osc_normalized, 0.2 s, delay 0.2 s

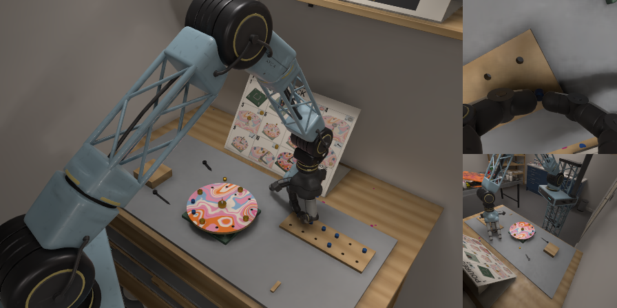R 720 232 891, 0 0 -100, 3 100 0, 5, tips 0 -15 159, 30 124 157, 0 13 161, -30 123 159. Camera 164 -516 1778, 32 74 -59, 92 -39 2

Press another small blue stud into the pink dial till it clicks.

[0.001, 0.002, 0.021, 0.000, 0.000, 0.000, 1.00, 0.000, 0.025, -0.013, 0.000, -0.025, 0.018, 0.000, -0.033, -0.021, 0.000, -0.043, 0.035]
